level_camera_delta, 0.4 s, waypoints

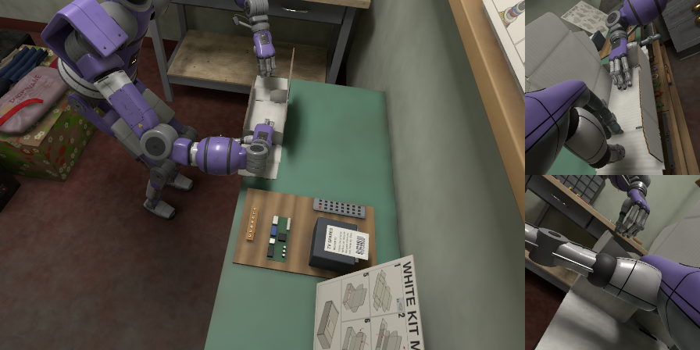R 45 928 817, 10 88 46, 15 -47 87, 87, tips 123 3 33, 21 104 125, 4 106 125, -13 105 121. L 43 821 1067, 7 99 -9, -29 11 95, 16, tips 15 -31 124, 21 -62 125, 4 -62 125, -13 -63 121. Base. Camera 1674, 4 81 58, 100 -5 0

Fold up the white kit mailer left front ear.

R500510499498501503485t500497498i499493502m499495501r500500500 L455529546496468512501t500500500i500500500m500500500r500500500 B500500500
